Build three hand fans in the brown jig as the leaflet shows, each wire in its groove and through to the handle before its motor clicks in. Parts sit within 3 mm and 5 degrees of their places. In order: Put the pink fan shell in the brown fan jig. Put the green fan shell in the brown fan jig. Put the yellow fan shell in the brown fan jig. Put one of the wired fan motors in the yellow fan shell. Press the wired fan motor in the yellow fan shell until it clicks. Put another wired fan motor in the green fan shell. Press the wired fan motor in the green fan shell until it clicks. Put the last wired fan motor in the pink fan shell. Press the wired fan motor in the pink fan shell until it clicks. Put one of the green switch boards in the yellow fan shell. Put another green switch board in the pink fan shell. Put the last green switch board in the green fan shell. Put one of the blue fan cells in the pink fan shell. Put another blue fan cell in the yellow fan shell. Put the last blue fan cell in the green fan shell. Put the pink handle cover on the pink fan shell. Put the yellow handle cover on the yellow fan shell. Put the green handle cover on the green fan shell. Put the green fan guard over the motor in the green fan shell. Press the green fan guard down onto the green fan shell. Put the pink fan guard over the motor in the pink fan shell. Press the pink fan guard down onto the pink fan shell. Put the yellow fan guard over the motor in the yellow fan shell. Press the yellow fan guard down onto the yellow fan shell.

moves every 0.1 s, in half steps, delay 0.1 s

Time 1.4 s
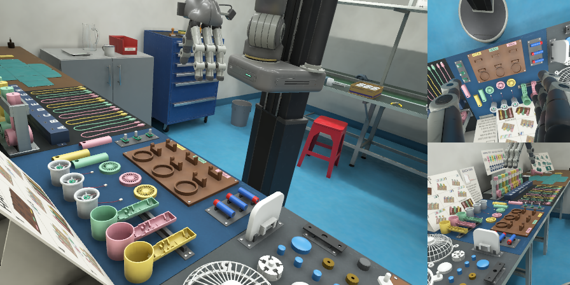C525 R493542468500600500545500411152t500408676i530590678m500590678r470590678e543425539

hold
B500500503
B500500511
B500500521
B500500532
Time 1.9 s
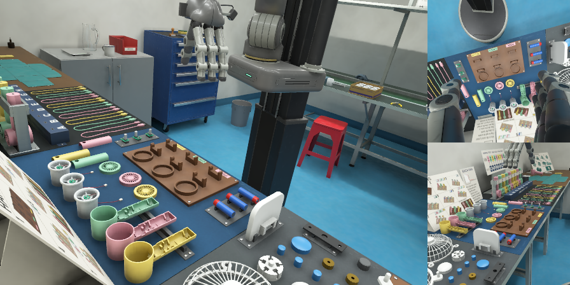C525 R495542466500600500547500412152t500408676i530590678m500590678r470590678e543425538

R502500499 B500500541
B500500550
R502500499 B500500558
B500500565
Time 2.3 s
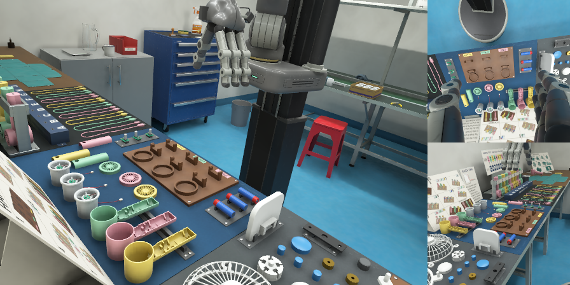C525 R509542458500600500558500419152t500408676i530590678m500590678r470590678e546425536

B500500569
B500500574
B500500577
B500500578
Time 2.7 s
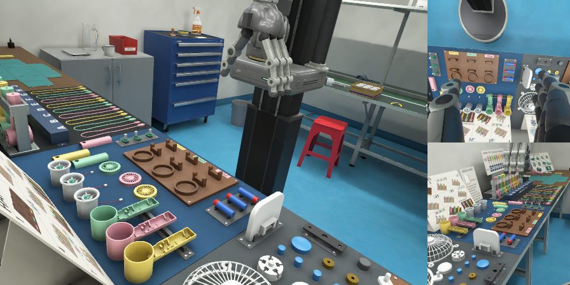C525 R534542448500600500575500434152t500408676i530590678m500590678r470590678e552425532

B500500577
B500500575
B500500572
B500500568
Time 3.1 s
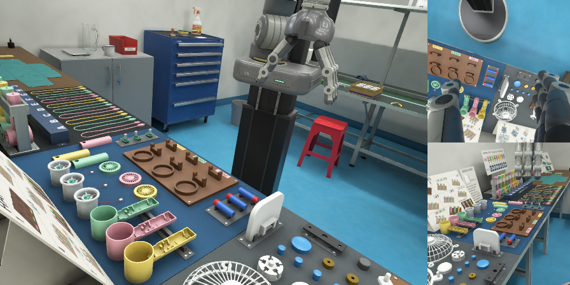C525 R561542444500600500588500453152t500408676i530590678m500590678r470590678e559425530

B500500562
B500500555
B500500546
B500500538
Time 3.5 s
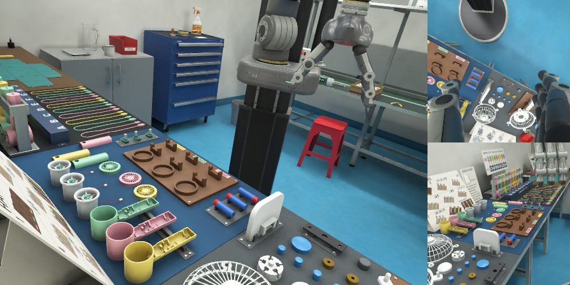C525 R583542445500600500595500470152t500408676i530590678m500590678r470590678e565425529

B500500528
B500500518
R497500499 B501500508
B508500507
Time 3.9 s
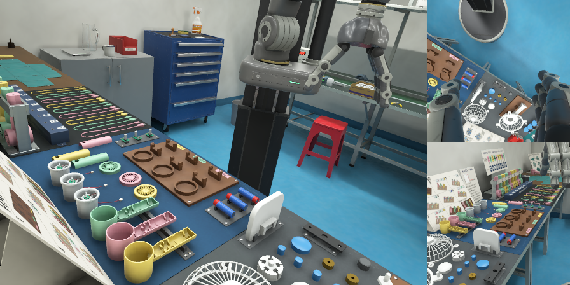C525 R592542447500600500597500478152t500408676i530590678m500590678r470590678e568425530

R497500499 B521500514
B532501522
B532501523
B521500514
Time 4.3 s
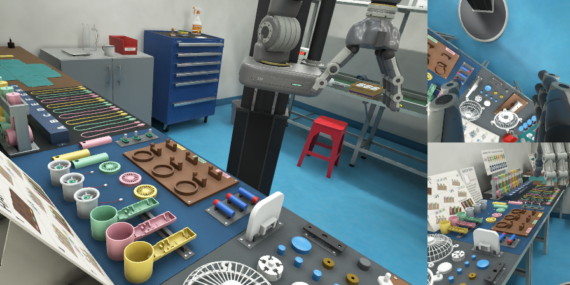C525 R595543438500600500598500483152t500408676i530590678m500590678r470590678e568425522

hold
hold
hold
hold
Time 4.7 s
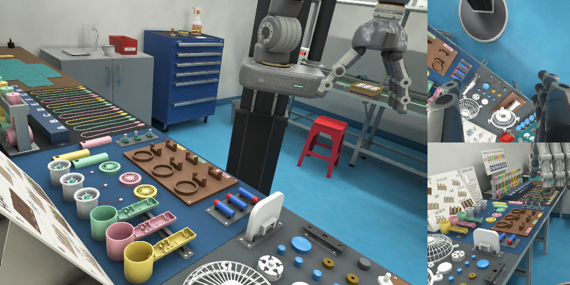C525 R597542436500600500599500484152t500408676i530590678m500590678r470590678e568425517

hold
R499508503e500510500
R501524502e500524500
R499538498e501536497
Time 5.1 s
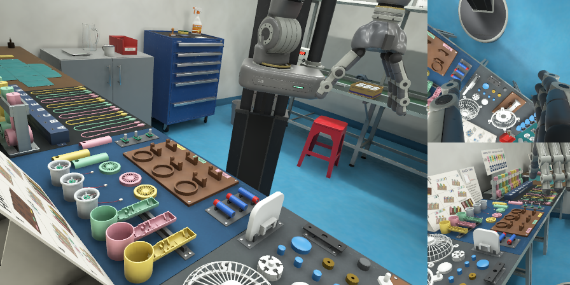C525 R597544436500600500599500484152t500408676i530590678m500590678r470590678e568426517

R499544498e501540497
R500542500e500540500
R500532500e497540503
R500516500e498524505
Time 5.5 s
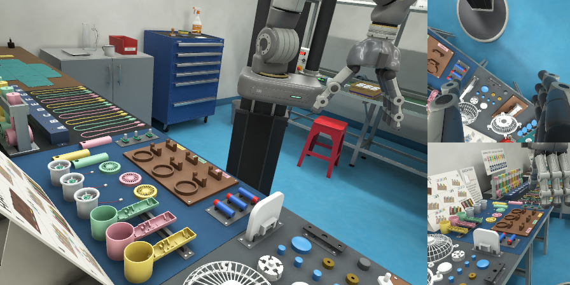C525 R596554435500600500599500484152t500408676i530590678m500590678r470590678e568434516

hold
hold
hold
hold
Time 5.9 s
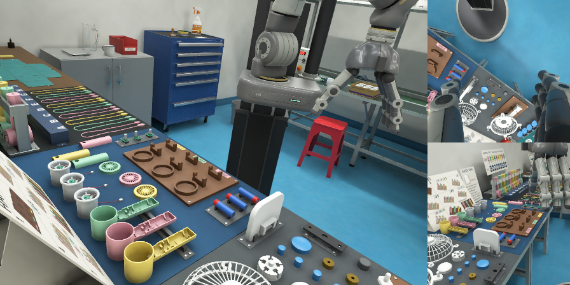C525 R597555435500600500599500484152t500408676i530590678m500590678r470590678e568437517

R483500492500508500500t500502500i500498500m500498500r500498500
R464500484500518500500t500511500i500489500m500489500r500489500
R447500476500526500500t500512500i500488500m500488500r500488500
R436500470500530500500t500511499i500489499m500489499r500489499
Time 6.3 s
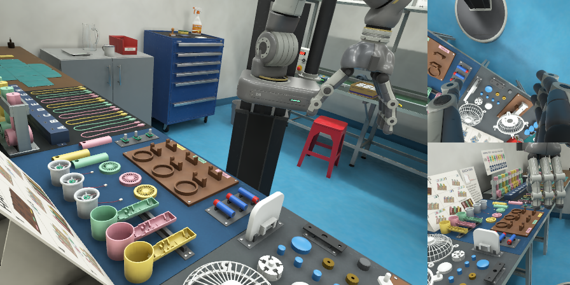C525 R591555433500600500597500475147t500414677i530583679m500583679r470583679e568437516

R427500466500534500500t500508499i500490499m500490499r500490499
R424502465500536500500t500507500i500489500m500489500r500489500
R424504465500536500500t500506500i500488500m500488500r500488500
R425504466500536500500t500506500i500488500m500488500r500488500
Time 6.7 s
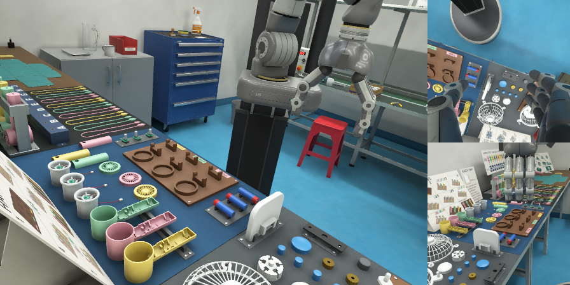C525 R575555425500600500587500450123t500424676i530570678m500570678r470570678e567438512

R425508466498536501500t500507499i500488500m500488500r500488500
R424510465498536501500t500508499i500488500m500488500r500488500
R424512465500536500500t500509499i500488500m500488500r500488500
R425514466501536502500t500510500i500488500m500488500r500488500
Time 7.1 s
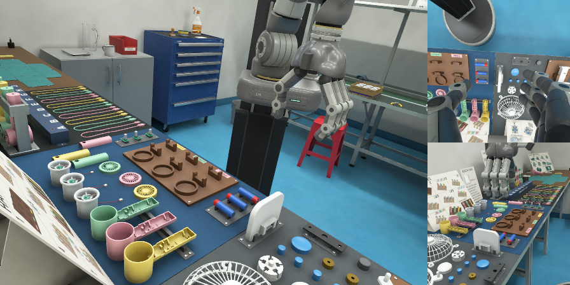C525 R558557418501600500569500428101t500432676i530556678m500556678r470556678e566440505

R425518466499536503500t500510500i500495500m500495500r500495500
R427520466498536501500t500511500i500495500m500495500r500495500
R424522465498534501500t500511500
R424524465498534501500t500511500
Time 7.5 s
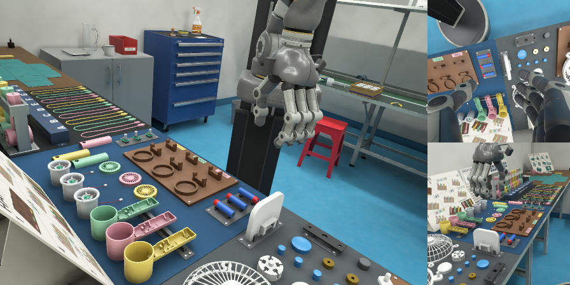C525 R541561410500600500546500411082t500442676i530547678m500547678r470547678e565444495

R425526466498536501500t500503500i500496500m500496500r500496500
R425528466498536501500t500514499i500491499m500491499r500491499
R427530466498536501500t500503500i500499500m500499500r500499500e490536441
R424532465498536501500t500515498i500495499m500495499r500495499
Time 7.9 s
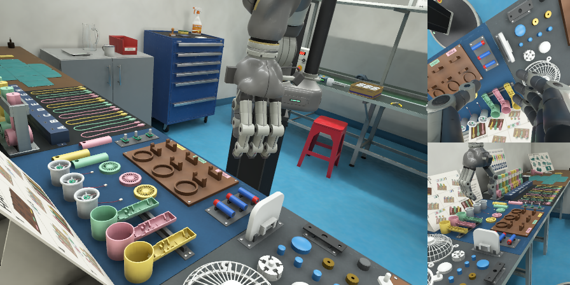C525 R524567403500600500520500402066t500452676i530541678m500541678r470541678e563450482

R427534466498536501500t500498501i500505501m500505501r500505501
R425536466498536501500t500497500
R425538466498536501500t500494501
R424540465498536501500i500502500m500502500r500502500
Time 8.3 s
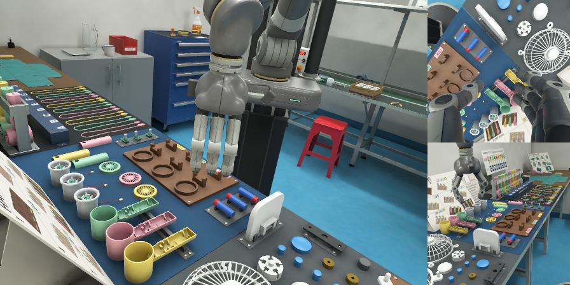C525 R507575395500600501492501400067t500455676i530544678m500544678r470544678e558460469

R424542465498536501500
R424542465497536499500
R425542466498534501500
R425544466498536501500
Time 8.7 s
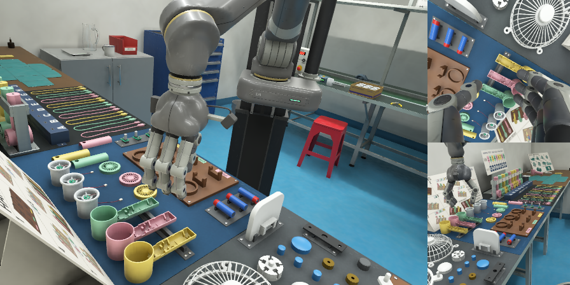C525 R490584387501600501464501407070t500453676i530546678m500545678r470545678e549473457

R426546464498536501500
R427546466498534501500
R432542468498532501500
R441536472496528502500
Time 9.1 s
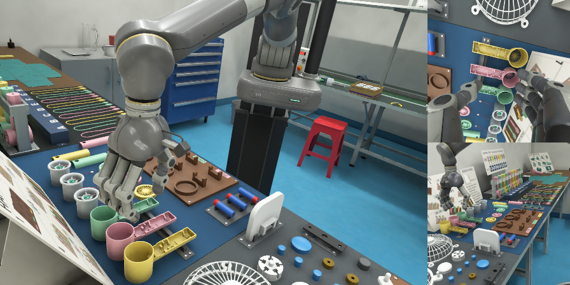C525 R474594380501600501440501420070t500453676i530546678m500546678r470546678e538490449

R457526478496522502500
R472516487498514501500
R486508493498506501500
hold
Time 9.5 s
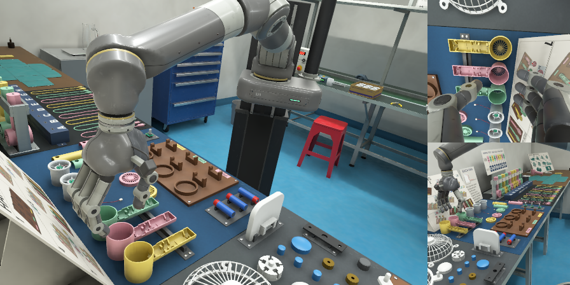C525 R465600376500600501429501429070t500453676i530546678m500546678r470546678e529503446

hold
hold
hold
hold
R504516500e509508496
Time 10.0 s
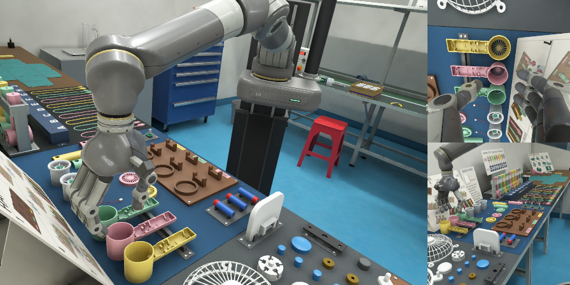C525 R465600376500600500429500429070t500453676i530546678m500546678r470546678e529503446

R508536503
R508548503
R507548501
R503542501498500501500
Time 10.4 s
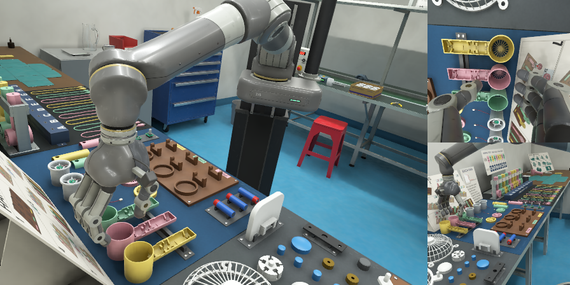C525 R466606376500600500429500430070t500453676i530546678m500546678r470546678e530506445

R500532500
R500516500
hold
hold
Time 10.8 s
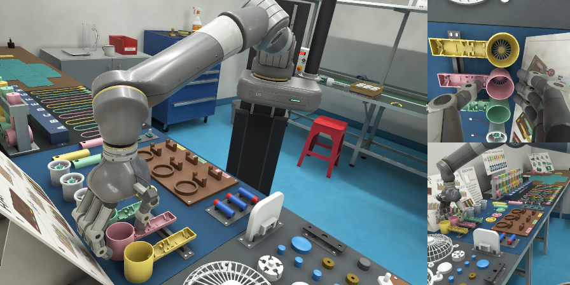C525 R467613376500600500429500430070t500453676i530546678m500546678r470546678e530509444

Rt500504500i500496500m500496500r500496500
Rt500511500i500489500m500489500r500489500
Rt500505500i500497500m500497500r500497500
Ri500498500m500498500r500498500
Rt500502500i500499500m500499500r500499500
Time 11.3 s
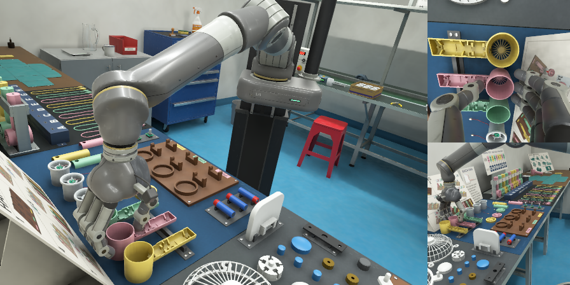C525 R467613376500600499429499429057t500459676i530539678m500539678r470539678e530509444

Rt500509498i500494499m500494499r500494499
Rt500504500i500496500m500496500r500496500
Rt500503500
Rt500508498i500496499m500494499r500496499
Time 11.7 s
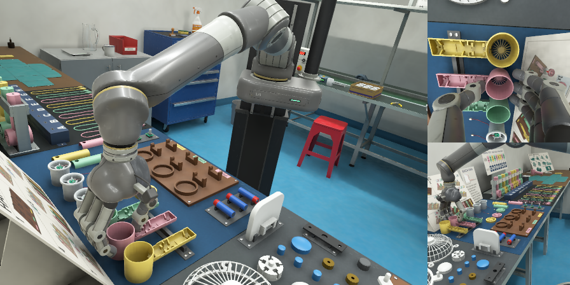C525 R467613376500600499429499429052t500463676i530536678m500538678r470536678e530509444

Rt500516496i500492498m500490498r500493498
R500496500t500518495i500491498m500489498r500491498
R500480500i500493499m500487497r500492499
R502460504t500511498m500487498r500496500
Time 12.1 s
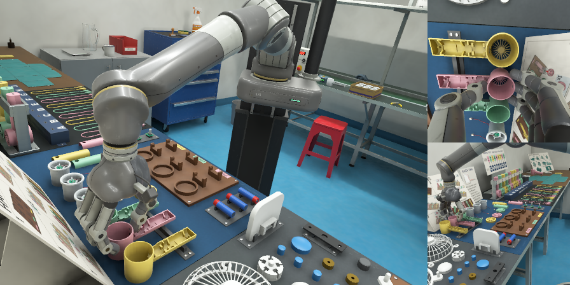C525 R467613376500600499429499430048t500468675i530530677m500539679r470529676e530509444

R511452524t500506499i500499500m500489498r500500501
R525454548t500503500i500500501m500490499r500503501
R535472572t500501500i500501501m500492499r500504501
R541490589t500501500i500502501r500504501e551420525
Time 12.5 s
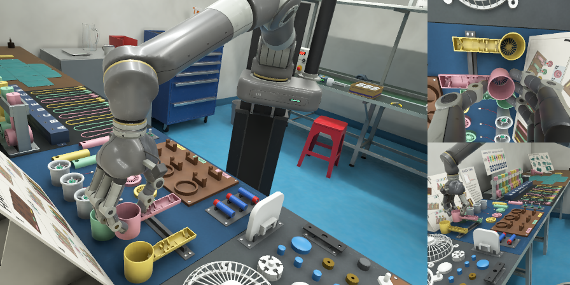C525 R470603383500600499429499429048t500467675i530530677m500539679r470528677e534497446

R544498594t500500501i500502500m500494499e548430526
R544498594i500502500r500503500
R544500594t500501500i500502500r500502500
R544500594t500501499
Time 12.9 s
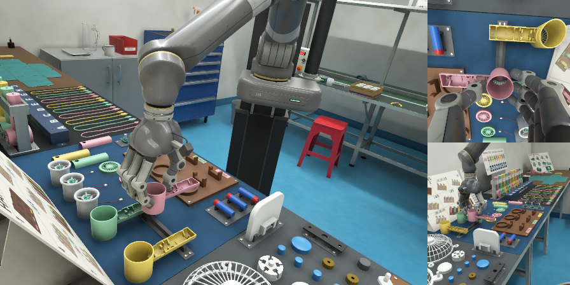C525 R480603404499600498429498430050t500465676i530532678m500537678r470532678e545480453

R546500594m500496499r500501500
R546500594
R542500591i500501500
R538500582e517466532
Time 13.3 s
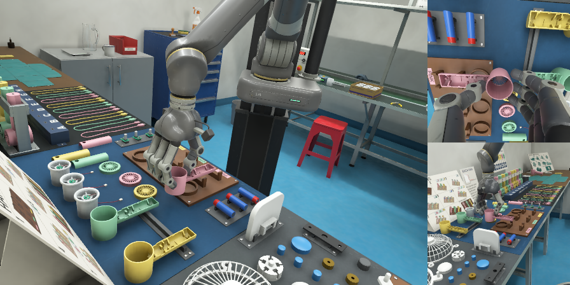C525 R490603425499600498429498430050t500464676i530533678m500537678r470533678e550466463

R527506558t500503499m500496499
R516512534t500504499i500499500m500495499r500499500
R508510516t500505499
Rt500506499i500498500m500494499r500498500
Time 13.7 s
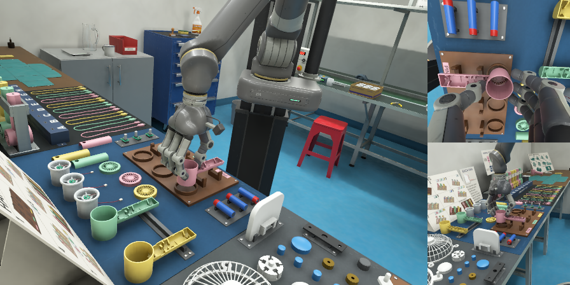C525 R496604437500600499429499429050t500464676i530533678m500537678r470533678e552460469

R500500500502500499500
Rt500505499m500495499
Rt500503500i500501500r500501500
Rt500502500m500496500
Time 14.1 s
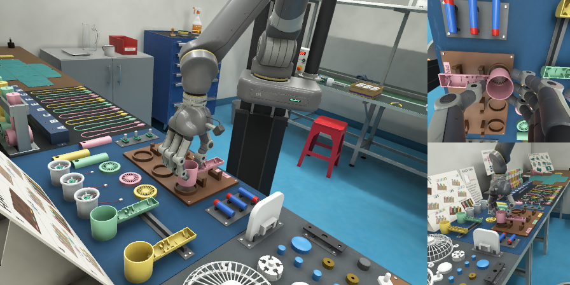C525 R496605437500600500429500429049t500465676i530532678m500537678r470531678e552461468

hold
Rt500502500r500501500
R500502500i500501500r500501500
R502516499
R502530499t500502499
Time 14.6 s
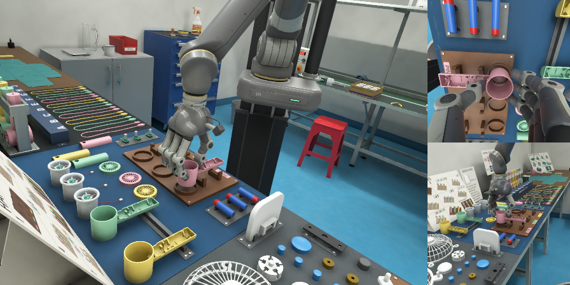C525 R496605437500600500429500429050t500464676i530533678m500537679r470533678e552461468

R502532499499498498500
R502524499r500501500
R501512502500500500500
Rt500503500r500499500
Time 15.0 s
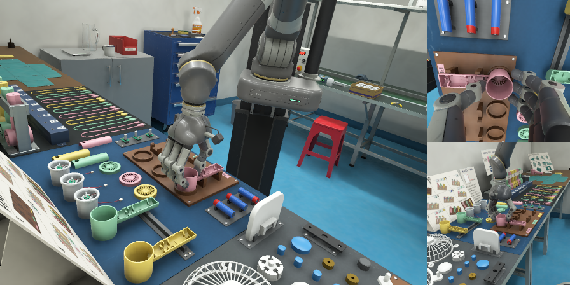C525 R496611437501600500430500429050t500463676i530533678m500537679r470533678e550464465

Rt500505499i500499500m500494499
R500500500t500506499i500498500r500498500
Rt500504499i500499500m500495499r500499500
Rt500501500m500498500r500501500
Rt500499500i500502500m500501500r500502500
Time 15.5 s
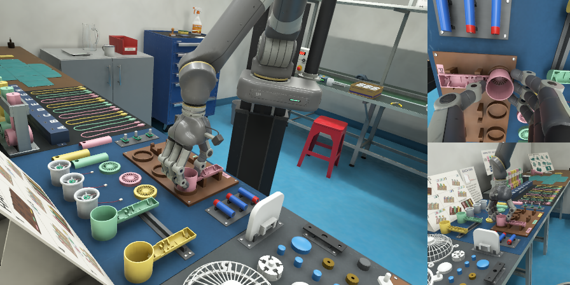C525 R496611437501600500429500429050t500464676i530532678m500537679r470532678e550464465

Rt500497500i500504500m500502500r500504500
Rt500496500i500505500m500504500r500505500
Rt500495500i500506500m500505500r500505500
Rt500490500i500510500m500508500r500510500
Rm500505499
